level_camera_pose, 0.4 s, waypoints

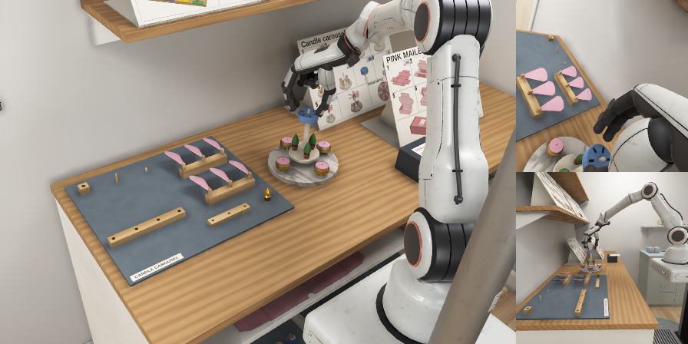R 160 682 1211, -3 100 1, -91 -3 41, 51, tips 21 30 177, 34 103 178, 9 101 178, -14 57 94, -30 55 84. Base. Camera 898, 2 60 80, 100 -4 0
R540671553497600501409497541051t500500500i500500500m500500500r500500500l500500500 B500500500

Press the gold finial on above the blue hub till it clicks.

R529677534498600501409498541030t500509500i499489500m500489500l501500500 B501500500
